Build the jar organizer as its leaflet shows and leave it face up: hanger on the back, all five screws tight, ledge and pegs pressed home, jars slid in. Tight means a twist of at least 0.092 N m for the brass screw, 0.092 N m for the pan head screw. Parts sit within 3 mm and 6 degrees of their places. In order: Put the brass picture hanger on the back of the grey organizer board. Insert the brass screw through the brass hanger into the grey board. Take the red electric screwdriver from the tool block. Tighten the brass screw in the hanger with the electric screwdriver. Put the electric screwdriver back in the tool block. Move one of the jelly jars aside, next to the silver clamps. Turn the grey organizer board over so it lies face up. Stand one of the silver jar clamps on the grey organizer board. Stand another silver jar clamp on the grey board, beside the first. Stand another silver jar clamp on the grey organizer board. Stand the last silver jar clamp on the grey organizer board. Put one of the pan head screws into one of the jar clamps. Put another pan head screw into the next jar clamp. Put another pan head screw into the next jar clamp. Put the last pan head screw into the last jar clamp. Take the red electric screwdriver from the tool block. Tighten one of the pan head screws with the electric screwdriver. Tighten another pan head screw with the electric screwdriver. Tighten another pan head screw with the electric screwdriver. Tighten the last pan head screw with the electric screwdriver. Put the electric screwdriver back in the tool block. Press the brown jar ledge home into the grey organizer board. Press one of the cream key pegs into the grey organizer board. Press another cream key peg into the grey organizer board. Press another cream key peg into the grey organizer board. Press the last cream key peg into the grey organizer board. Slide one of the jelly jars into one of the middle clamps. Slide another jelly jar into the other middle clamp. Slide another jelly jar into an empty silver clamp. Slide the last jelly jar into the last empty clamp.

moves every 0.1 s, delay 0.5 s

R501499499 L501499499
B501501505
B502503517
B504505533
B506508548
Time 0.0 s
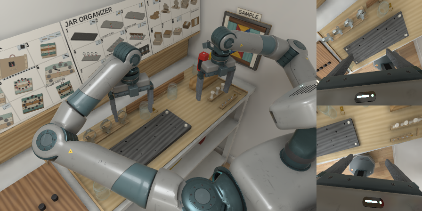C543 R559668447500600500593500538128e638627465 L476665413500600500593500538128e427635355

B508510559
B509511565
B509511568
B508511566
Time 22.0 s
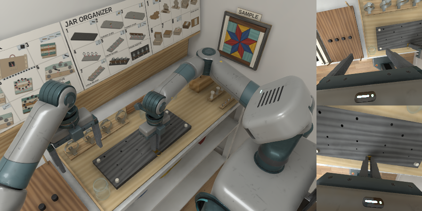C543 R497710407500600500571500570008e554638469 L437665364500600500571500571128e415635291

R501505500
R501506500
R501499500
hold
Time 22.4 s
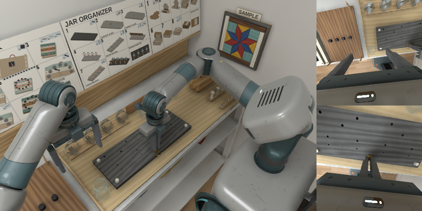C543 R497710407500600500571500570008e554638469 L437665364500600500571500571128e415635291

hold
hold
hold
hold
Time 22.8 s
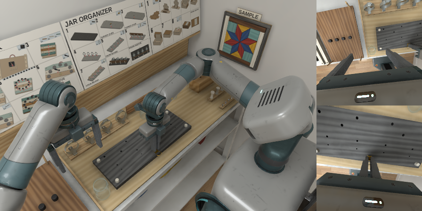C543 R497711407500600500571500570008e554639469 L437665364500600500571500571128e415635291

hold
R502498500
R502497501
R502496501
hold
R501500500500499500500
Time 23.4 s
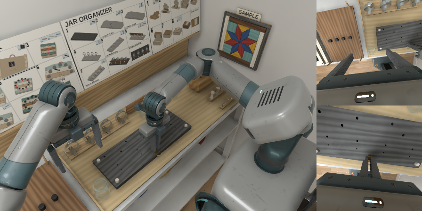C543 R497711407500600500571500570008e554639469 L437665364500600500571500571128e415635291

R501504500
R501506500
R501506500
R501499500
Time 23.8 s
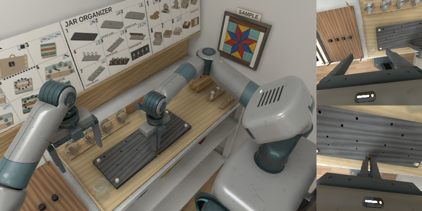C543 R497710407500600500571500570008e554638469 L437665364500600500571500571128e415635291

hold
hold
hold
hold
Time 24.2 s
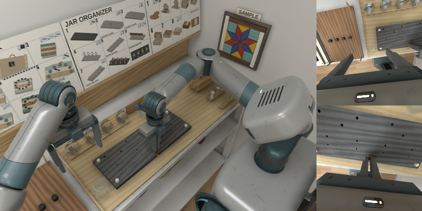C543 R497711407500600500571500571008e554639469 L437665364500600500571500571128e415635291

hold
hold
R501498500
R500497500
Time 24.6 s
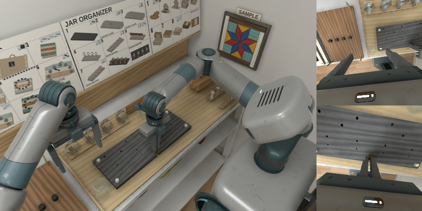C543 R497711407500600500571500571008e554639469 L437665364500600500571500571128e415635291

R500496500
R500498499
R501501499
R501504500
R502506500
R501499500
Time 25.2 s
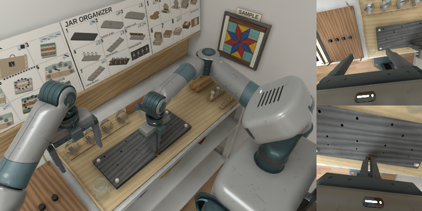C543 R497711407500600500571500571008e554639469 L437665364500600500571500571128e415635291

hold
hold
hold
hold
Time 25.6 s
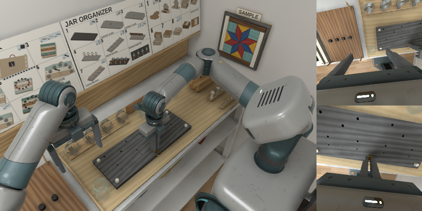C543 R496710407500600500571500571008e554639469 L437665364500600500571500571128e415635291

R502499500
hold
R503499500
R504498500
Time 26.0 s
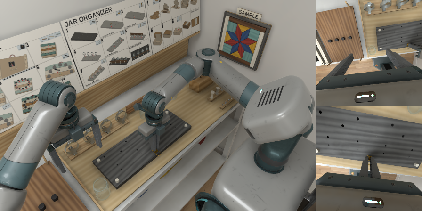C543 R496711407500600500571500571008e554639469 L437666364500600500571500571128e415635291

hold
hold
R502501499
R502504499
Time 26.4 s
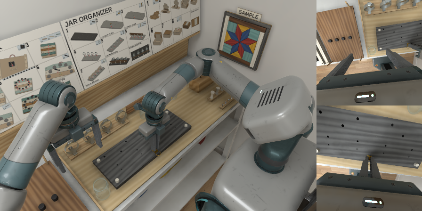C543 R496710407500600500571500571008e554639469 L437665364500600500571500571128e415635291

R502506500
R501499500
hold
hold
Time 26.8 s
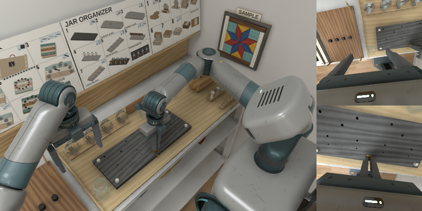C543 R497710407500600500571500571008e554639469 L437665364500600500571500571128e415635291

hold
hold
hold
hold
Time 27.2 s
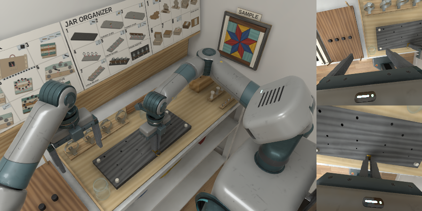C543 R497710407500600500571500571008e554639469 L437665364500600500571500571128e415635291

R500499499
R499498499
hold
hold
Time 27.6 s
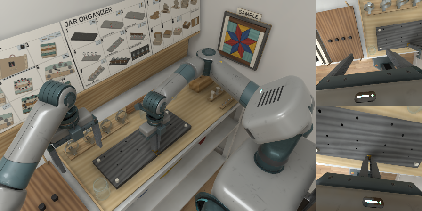C543 R497710407500600500571500571008e554639469 L437665364500600500571500571128e415635291

R501502500
R501504500
R501506500
R501506500
R501499500
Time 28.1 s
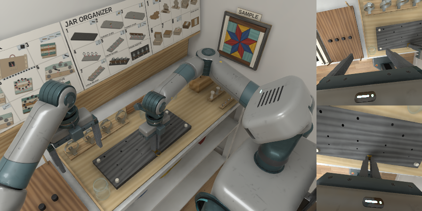C543 R497710407500600500571500571008e554639469 L437665364500600500571500571128e415635291

hold
hold
hold
hold
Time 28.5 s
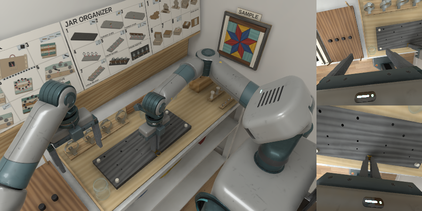C543 R497711407500600500571500571008e554639469 L437665364500600500571500571128e415635291

hold
hold
R502497502
hold
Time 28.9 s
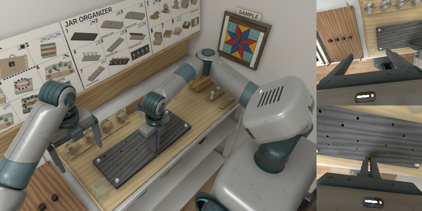C543 R496711407500600500571500571008e554639469 L437666364500600500571500571128e415635291

R502497502
hold
R501502500
R501504500
R501499500
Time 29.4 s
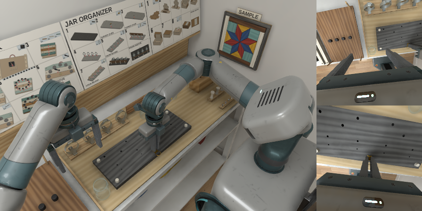C543 R497711407500600500571500571008e554639469 L437665364500600500571500571128e415635291

hold
hold
hold
hold
hold
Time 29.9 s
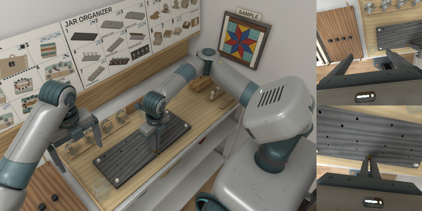C543 R497710408500600500571500571008e554639469 L437665364500600500571500571128e415635291

hold
R501500500
R501501500
R502502500
R502503500
hold
R502502500
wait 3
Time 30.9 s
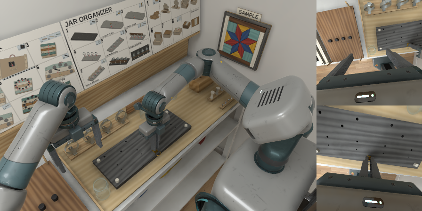C543 R497710408500600500571500571008e554639469 L437665364500600500571500571128e415635291

R502501499
hold
R501502499
R500502500
R501502500
R501501501
hold
R501502502
R502502501
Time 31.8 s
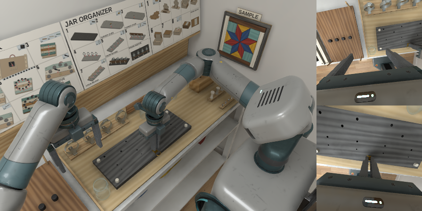C543 R497710408500600501571500571008e554639469 L437665364500600500571500571128e415635291

R503502501
R504502500
hold
R503501499
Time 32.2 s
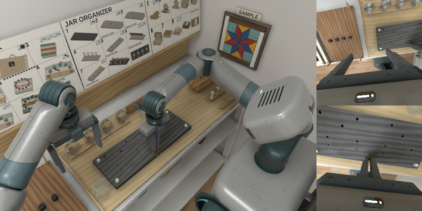C543 R497710408500600500571500571008e554639469 L437665364500600500571500571128e415635291

R503502498
hold
R502502497
R500502497
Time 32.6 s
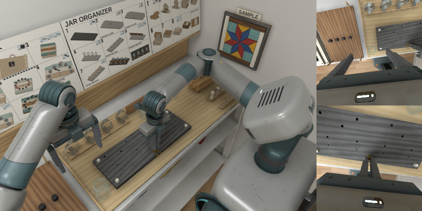C543 R497710408500600500571500571008e555639470 L437665364500600500571500571128e415635291

hold
R499501498
R499501499
R498502500
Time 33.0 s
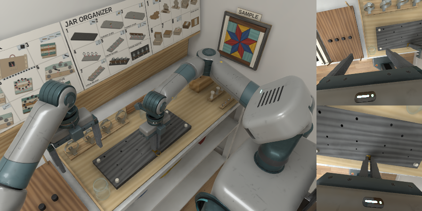C543 R497710408500600501571500571008e554639470 L437665364500600500571500571128e415635291

R499502502
hold
R500501503
R501502504
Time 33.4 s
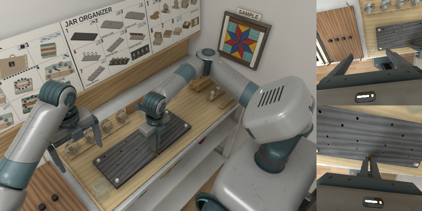C543 R497710407500600501571499571008e554639469 L437665364500600500571500571128e415635291

R502502504
hold
R504502502
R504501501
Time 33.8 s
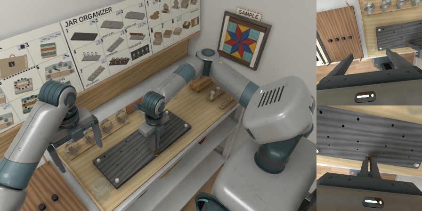C543 R496710407500600500571500571008e553639469 L437665364500600500571500571128e415635291

R505502501
hold
R504502500
R504502499
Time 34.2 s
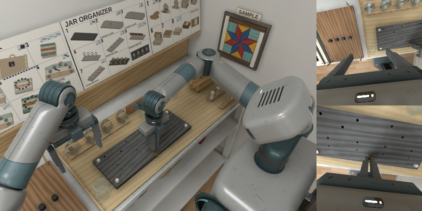C543 R496710408500600500571500571008e554639470 L437665364500600500571500571128e415635291

R505502499
hold
R504502498
R503502497
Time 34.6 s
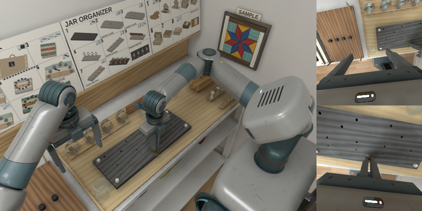C543 R497710408500600500571500571008e555639470 L437665364500600500571500571128e415635291

hold
R502502497
R501501497
hold
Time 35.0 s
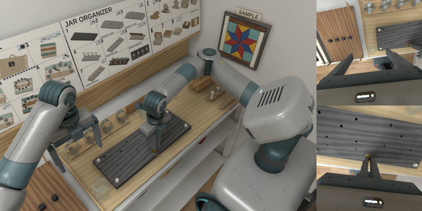C543 R497710408500600500571500571008e555639470 L437665364500600500571500571128e415635291

R500502497
R500502497
R499502498
R499502498
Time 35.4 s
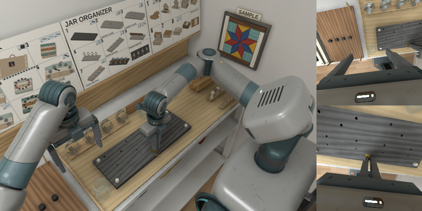C543 R497710408500600501571499571008e555639470 L437665364500600500571500571128e415635291

R499501499
R499502499
R499502500
R499502500
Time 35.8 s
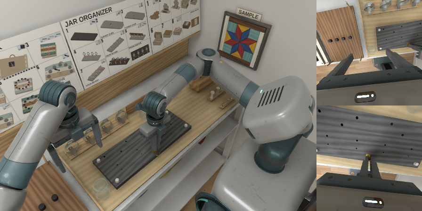C543 R497710407500600501571499571008e554639469 L437665364500600500571500571128e415635291

R499501501
R499502501
R499502502
hold
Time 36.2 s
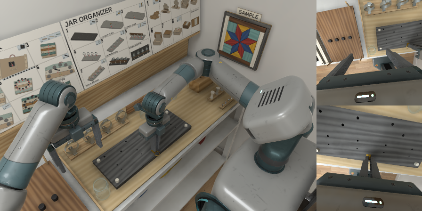C543 R497710407500600500571499571008e553639469 L437665364500600500571500571128e415635291

R500501502
R501500501
R502500500
R502501500
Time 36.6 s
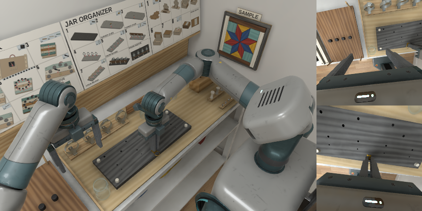C543 R496710407500600500571499571008e553639469 L437665364500600500571500571128e415635291

R502502500
hold
R502503500
hold
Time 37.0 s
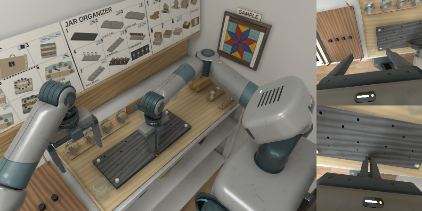C543 R496711407500600500571500571008e553640469 L437665364500600500571500571128e415635291

hold
R501502500
hold
R502502500
hold
R502501500
hold
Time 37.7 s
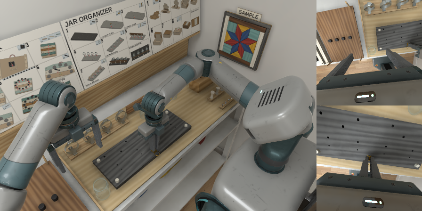C543 R496711407500600500571500571008e554640469 L437665364500600500571500571128e415635291

R502501499
R501502499
hold
R500501500
R501501501
R501502501
R501502501500500501500
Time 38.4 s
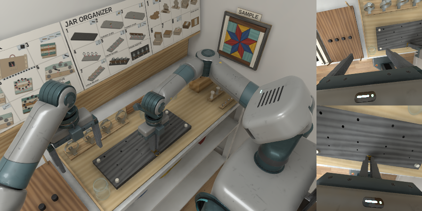C543 R496711407500600500571500571008e554640469 L437665364500600500571500571128e415635291

R502502501
R503501501
hold
R503502500
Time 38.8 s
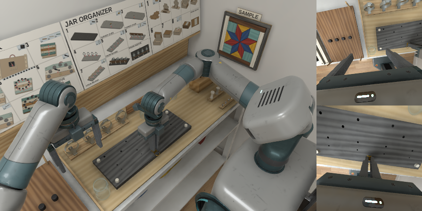C543 R496711407500600500571500571008e553640469 L437665364500600500571500571128e415635291

R503502499
R503502498
R503501497
R502502497
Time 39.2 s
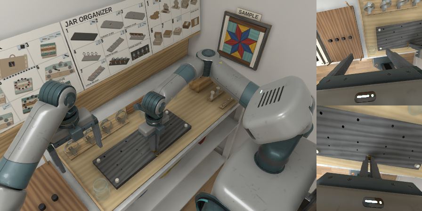C543 R496711407499600500571500571008e554640469 L437665364500600500571500571128e415635291

R501502497
R500501497
R499501497
R499502499
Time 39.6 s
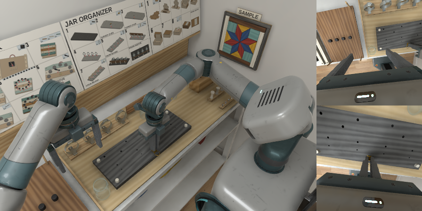C543 R496711407499600501571500571008e554640469 L437665364500600500571500571128e415635291

R498502500
R499501501
R499501502
R500502503
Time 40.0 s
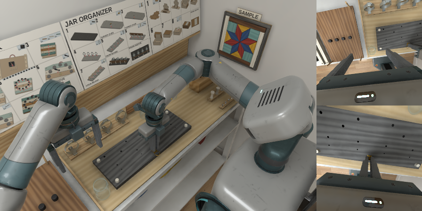C543 R496711407500600501571500571008e553640469 L437665364500600500571500571128e415635291

R500502504
R501501503
R503501503
R504502503
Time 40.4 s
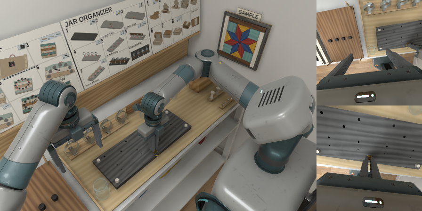C543 R495711407500600500571500571008e553640469 L437665364500600500571500571128e415635291

hold
R504501501
R504502500
R505502499
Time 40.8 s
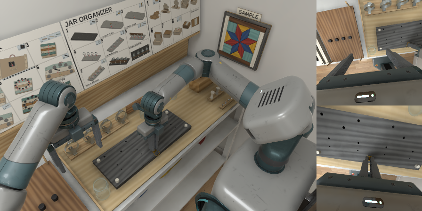C543 R495711408500600500571500571008e553640469 L437665364500600500571500571128e415635291

hold
R505501499
R504501498
R504502498
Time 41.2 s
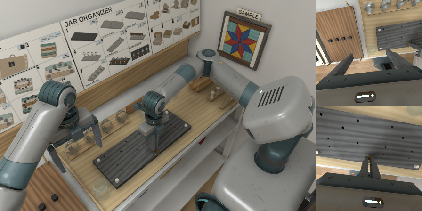C543 R495711408499600500571500571008e554640470 L437665364500600500571500571128e415635291

R503502497
R502502497
R502501496
R502502496
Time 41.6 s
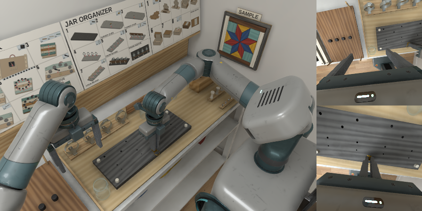C543 R496711408499600500571500571008e554640470 L437665364500600500571500571128e415635291

R501502496
hold
R500501497
R500501497
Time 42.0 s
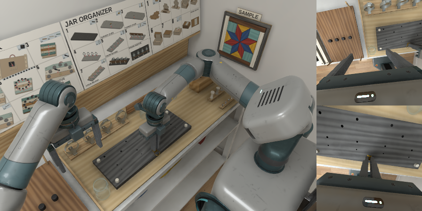C543 R496711408499600501571500571008e554640470 L437665364500600500571500571128e415635291

R499502497
R499502498
R499501499
R499501500
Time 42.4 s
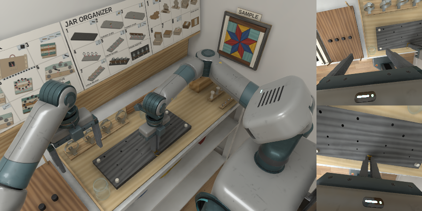C543 R496711407500600501571500571008e553640469 L437665364500600500571500571128e415635291

R498502501
hold
R499501501
R499501502
